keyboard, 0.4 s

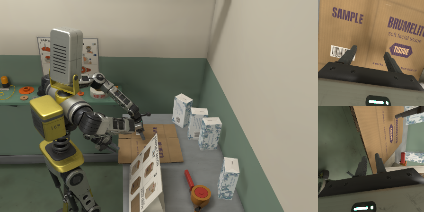R -183 1361 1479, 77 64 7, 64 -77 6, 24. L -17 1345 1627, 34 94 3, 10 0 -99, 80. Base. Camera 1400, 4 56 83, 100 -7 0

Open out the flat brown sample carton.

R> d15 f10 w1 L> a1 f29
